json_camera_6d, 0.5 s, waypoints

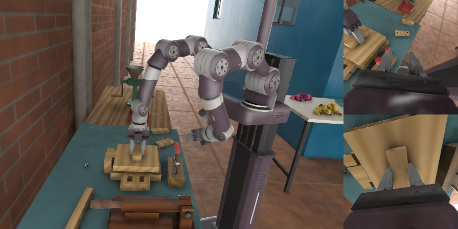R -162 175 1195, -10 93 35, 99 6 13, 40. L 96 97 1142, -42 17 89, 90 -8 44, 44. Base. Camera 683, 10 -93 -35
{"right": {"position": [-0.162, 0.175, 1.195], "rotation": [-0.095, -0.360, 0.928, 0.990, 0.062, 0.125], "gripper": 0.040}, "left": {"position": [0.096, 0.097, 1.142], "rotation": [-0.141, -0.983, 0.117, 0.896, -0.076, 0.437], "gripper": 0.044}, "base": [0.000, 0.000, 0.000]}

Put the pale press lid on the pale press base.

{"right": {"position": [-0.161, 0.179, 1.197], "rotation": [-0.085, -0.366, 0.927, 0.990, 0.074, 0.121], "gripper": 0.000}, "left": {"position": [0.096, 0.097, 1.142], "rotation": [-0.141, -0.983, 0.118, 0.896, -0.076, 0.437], "gripper": 0.044}, "base": [0.001, 0.000, 0.000]}
